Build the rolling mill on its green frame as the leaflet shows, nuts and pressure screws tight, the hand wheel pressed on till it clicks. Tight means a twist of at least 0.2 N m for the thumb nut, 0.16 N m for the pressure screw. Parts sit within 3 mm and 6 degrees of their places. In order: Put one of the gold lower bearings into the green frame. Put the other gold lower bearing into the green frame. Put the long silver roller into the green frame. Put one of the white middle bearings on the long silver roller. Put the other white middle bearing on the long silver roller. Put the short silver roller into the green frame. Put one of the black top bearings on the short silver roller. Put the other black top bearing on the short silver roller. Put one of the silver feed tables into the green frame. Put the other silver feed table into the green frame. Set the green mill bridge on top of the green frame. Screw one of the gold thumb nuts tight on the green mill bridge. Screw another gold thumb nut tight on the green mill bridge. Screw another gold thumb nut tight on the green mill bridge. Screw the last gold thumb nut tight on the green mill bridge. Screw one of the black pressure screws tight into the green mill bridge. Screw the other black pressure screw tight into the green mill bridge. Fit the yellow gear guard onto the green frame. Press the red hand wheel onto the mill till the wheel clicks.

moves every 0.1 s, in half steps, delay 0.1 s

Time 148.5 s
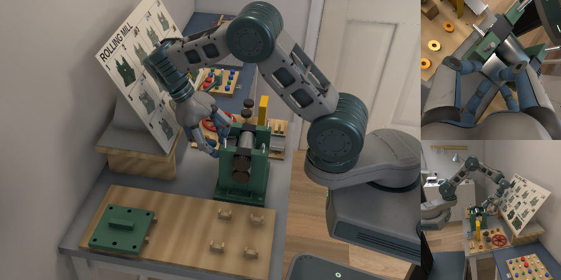C539 R506685473553584488479500402058t500464657i514500649m500541657r487500649e523594449

hold
hold
R500496500
R500488500
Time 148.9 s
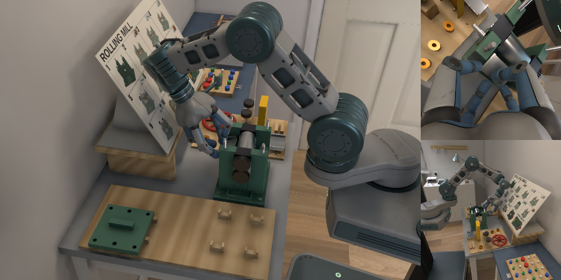C539 R506685473553584488479500402058t500464657i514500649m500541657r487500649e522595449

R497484501
R495486502
R495492502t500516495r499500501
hold
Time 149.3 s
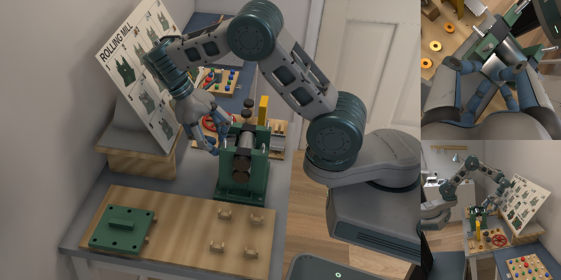C539 R506683473553584488479500402058t500464657i514500649m500541657r487500649e523594450

hold
hold
R502506501t500516495i501500501m500473489
R504512500499500497500
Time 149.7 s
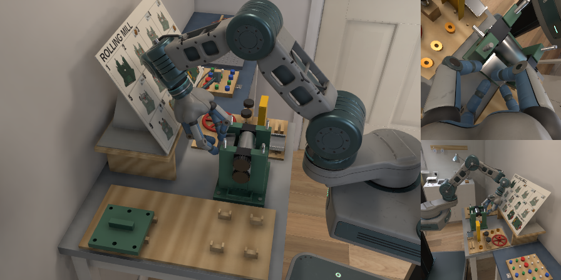C539 R505682473553584488479500402058t500463657i514500649m500540657r486500649e523593450

R503512499e490514498
R500508500
R503504499t500515495i501500500m500474490r499500500
R503502499r498500501
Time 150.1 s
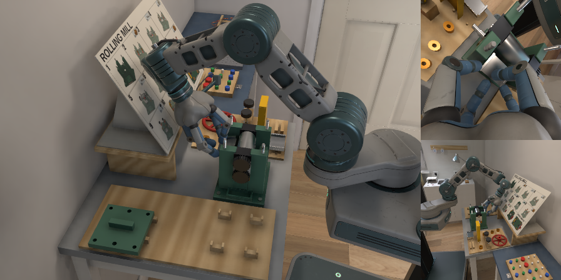C539 R506685473554584488479499402058t500463657i514500650m500540657r486500649e521596449

R502504501m500475491
Rt500516495m500474490r500500501
R502502501i499500500m500473490r501500500
hold
hold
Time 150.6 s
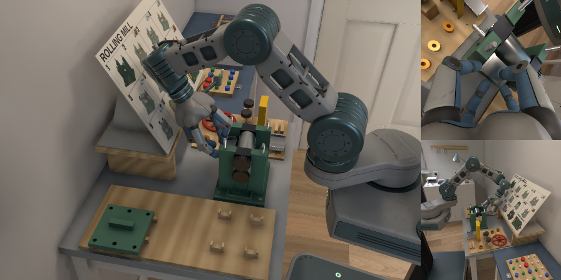C539 R506685473554584488479500402058t500463657i515500650m500540657r485500650e521596449

R501502498
Rt500515496i502500501m500475491r499500500
hold
hold
R502492501t500514496i502500501m500477492r498500501
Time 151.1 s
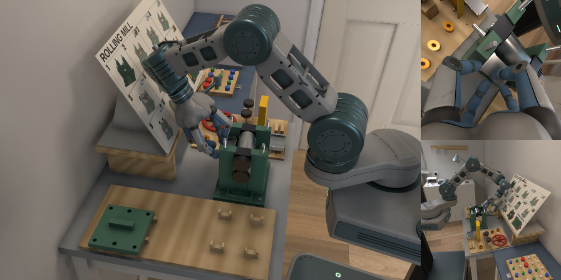C539 R506685473554584488479500402058t500463658i515500650m500540657r485500650e521596449

R500486500i502500501m500478492r498500501
R497484501t500513496i503500501r497500501
R495486502
R495492502m500479492
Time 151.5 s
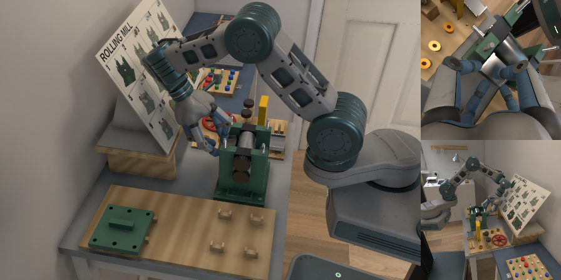C539 R506683473553584488479499402058t500463658i517500651m500540657r483500651e522595449

Rt500514496i499500500m500477492r501500500
Rt500516495i496500499m500475491r503500499
Rt500517494i496500498m500474490r504500498
Rt500516495m500475491
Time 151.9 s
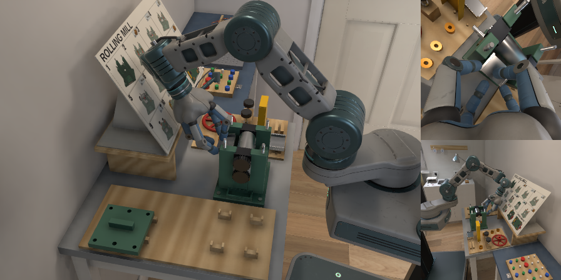C539 R505682473554584488479499402058t500463658i517500651m500540657r482500651e521594450

R500502500501500498500t500515495i501500500m500477491r499500500
R503508499501498494500t500514496i503500501m500478492
R503512499501496494500r497500501
R503512499
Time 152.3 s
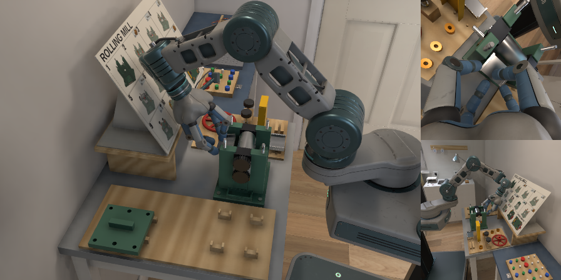C539 R505683473555583488479500402058t500463658i516500650m500540657r484500650e520595450

R503508499t500515495i499500500m500476492r501500500
Rt500516495i497500499m500475491r503500499
R502502501t500517494m500474490
R502502501
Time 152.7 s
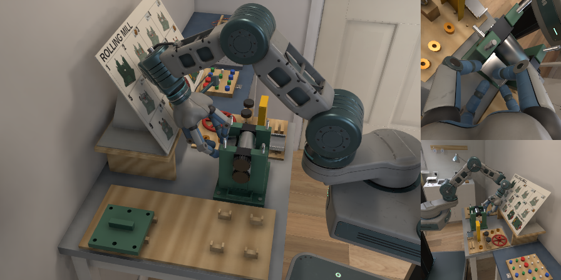C539 R506685473556582489480501402058t500463658i517500651m500540657r484500650e519596450

R503502499t500515495i501500500m500476491r499500500
hold
R503502499i502500501m500477492r498500501
hold
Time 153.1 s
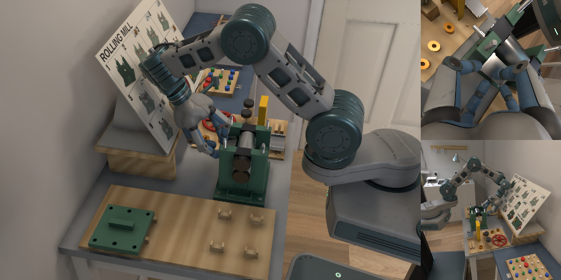C539 R506685473556582489481501402058t500463658i516500650m500540657r484500650e520596450

Ri499500500m500475491r501500500
hold
hold
hold
R502502501i501500500m500477491r499500500
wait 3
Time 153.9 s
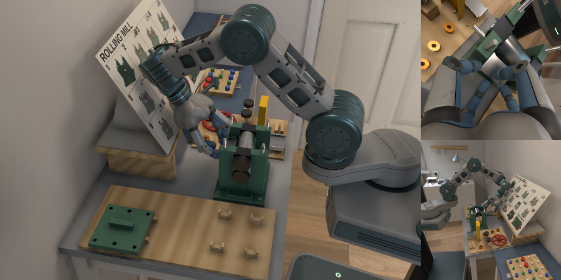C539 R506686473556582489481501402058t500463658i517500651m500540657r483500650e520596450

Rt500507498m500488497
Rt500499500m500500501
Rt500498500i502500500m500502500r498500500
Rt500496500i504500501m500504500r496500501
Rt500493499i516500503m500507499r485500503
Rt500493500i519500505m500508500r481500505
Rt500494500i518500505m500508500r482500505
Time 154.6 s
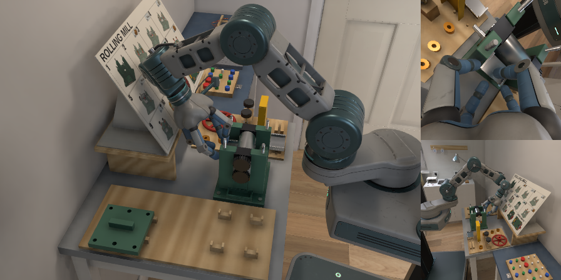C539 R506686473556582489480501402064t500460658i519500651m500543657r481500651e520596450

Ri512500503m500506500r487500504
Ri507500502m500505500
Rt500502500i505500501m500497500r495500501
R498490499501500503500t500503500r497500501
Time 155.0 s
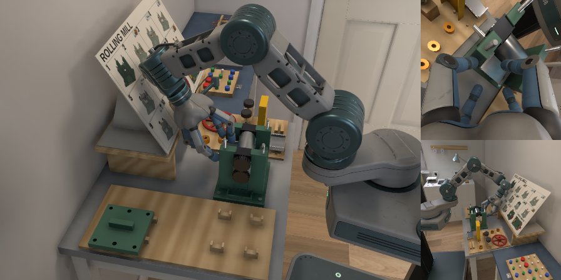C539 R506686473556582489480501402079t500453657i540500656m500551657r460500657e520596450

R493474501501500507500
R493458501503500519500t500502500m500496500
R495448502505500528500m500496500
R501444498508500536500m500496500
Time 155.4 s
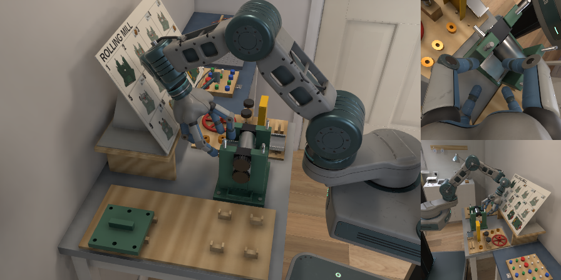C539 R505681474551585490480500402072t500456657i543500657m500547657r457500658e524592448

R507450499509500539500t500505499i492500499m500493499r509500498
R510462498508500536500t500500501i500500501m500498500r500500499e589468448
R508472497505500528500t500499500r498500500
R504482500503500517500i504500501r496500501
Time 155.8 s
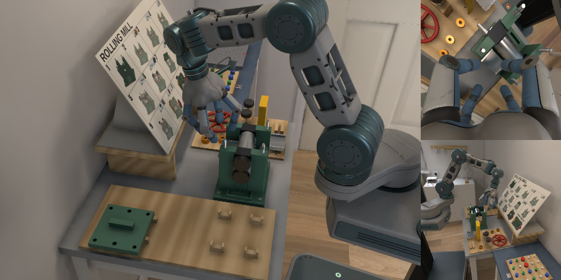C539 R505671473527596495480500402063t500459657i539500657m500542657r461500657e542583438

R501492503501502507500t500499500i502500500
hold
R500500500500500500500
hold
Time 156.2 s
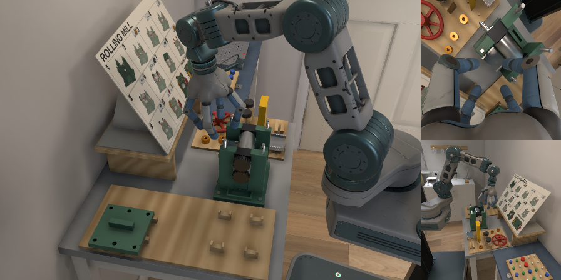C539 R505669473519598496480500402067t500457658i543500658m500542657r457500658e548582435

hold
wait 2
R500490500
R500480500
R500476500
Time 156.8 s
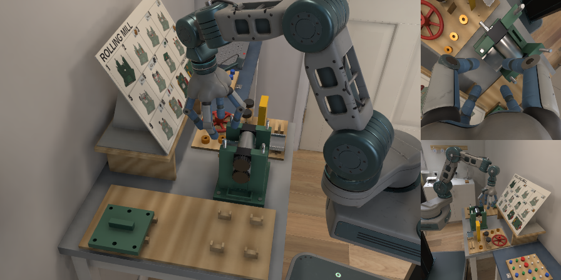C539 R505669473519598497480500402067t500457658i543500658m500542657r457500658e548581435

R500478500
R502488501
hold
R500500500
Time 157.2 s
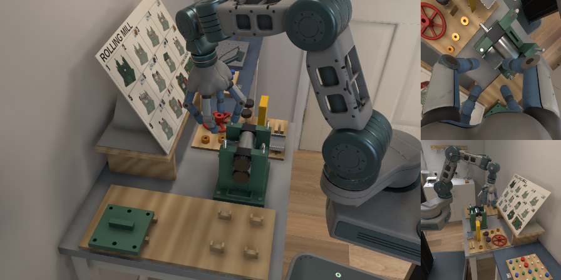C539 R505664473519598497480500402067t500457658i543500658m500542657r457500658e549580435

hold
hold
B500500497
B500500489
B500500477
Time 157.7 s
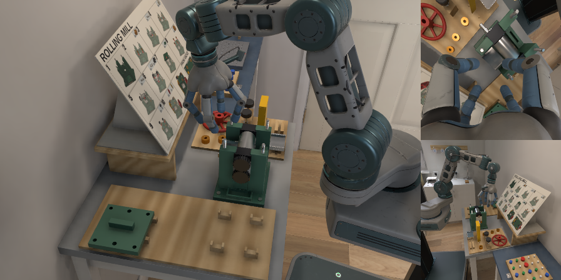C539 R506664474519598496479500402067t500457658i543500658m500542657r457500658e549580435

B500500465
B500500455
B500500447
R501500503 B500500439
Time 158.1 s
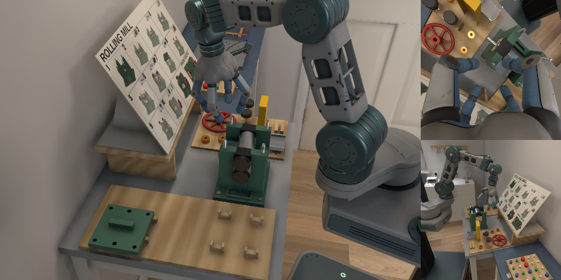C539 R510664487518598494468501405067t500457658i543500658m500542657r457500658e549580442

B500500433
B500500428
B500500425
B500500423
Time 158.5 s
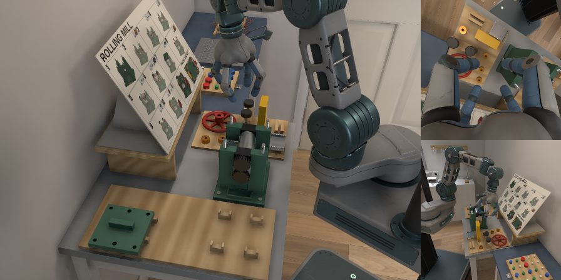C539 R523664509517598491449500414067t500457658i543500658m500542657r457500658e551580456

B500500423
B500500425
B500500429
B500500435
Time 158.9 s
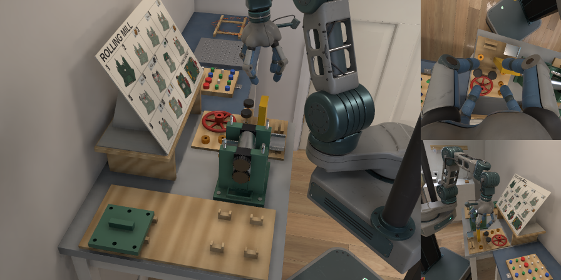C539 R543664530514598487431500428067t500457658i543500658m500542657r457500658e557580472

B500500443
B500500452
B500500461
B500500471
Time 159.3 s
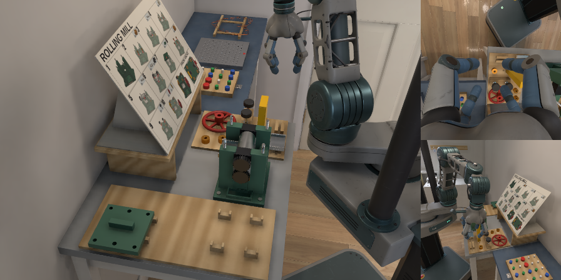C539 R557664541512598485421500439067t500457658i543500658m500542657r457500658e565580483

R498498499 B500500483
R496498498 B499500496
B494500511
B486500529
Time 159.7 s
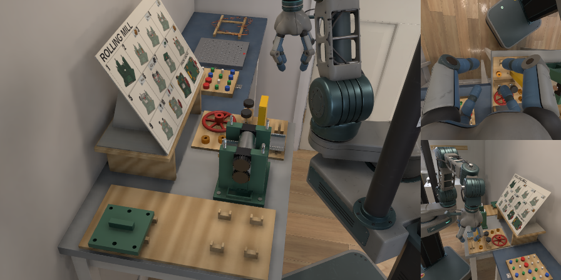C539 R563664544511598484417500444067t500457658i543500658m500542657r457500658e567580486

R500498496 B479499546
B473498558
R499500497 B470498562
B471498558
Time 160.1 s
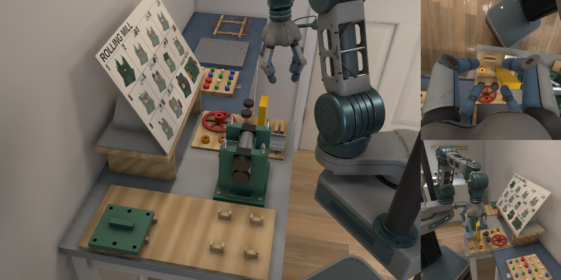C539 R552664525513598486427500432067t500457658i543500658m500542657r457500658e565580471

B475499550
B481499537
B489500520
R501502503
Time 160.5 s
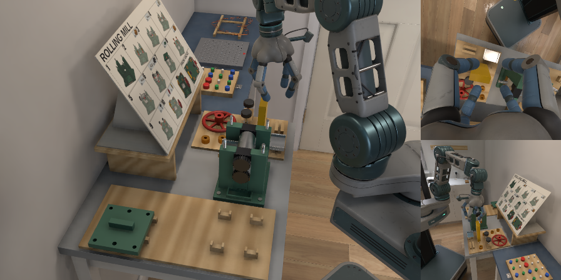C539 R546664506515598488436501423067t500457658i543500658m500542657r457500658e566580452

R502502505
hold
hold
hold
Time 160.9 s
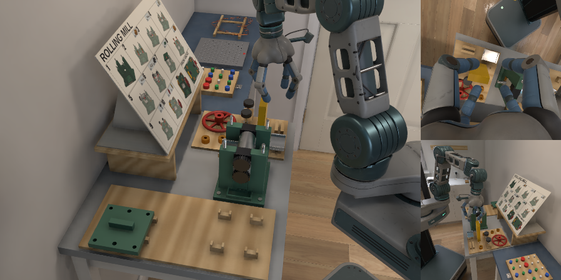C539 R546664505515598488437500423067t500457658i543500658m500543657r457500658e566580451

hold
R502504495504518502500t500499500i501500500m500502501r499500500
R506510487507540503500
R511512481511564505500m500501500
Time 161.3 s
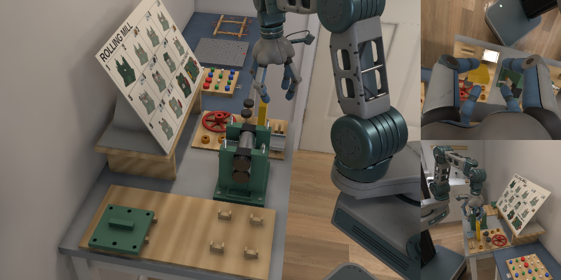C539 R546665505513598489430501429068t500456658i543500658m500543657r457500658e567580450

R514512480513584506500
R515510481512594508500
R516508485509598509500
R517506488507600510500
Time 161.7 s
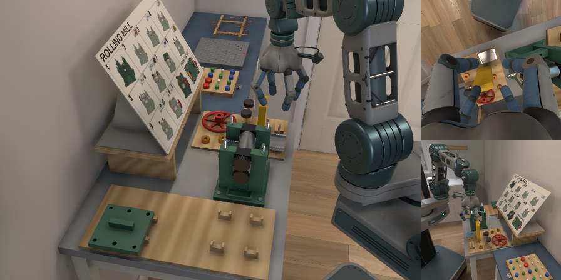C539 R548667501503600492402502482069t500456658i544500658m500544657r456500658e572578444

R518508490504600511500
R518512490501600512500
R517516492498598514500
R517524497495598515500
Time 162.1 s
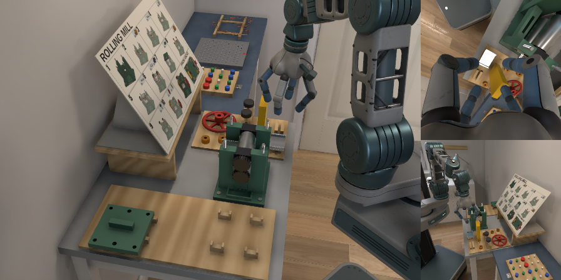C539 R551670498491600497415494552069t500456658i544500658m500544657r456500658e577576438

R516530498493598516500
R515540500488598517500
R514552502485596518500
R513574506485588518500e510514535
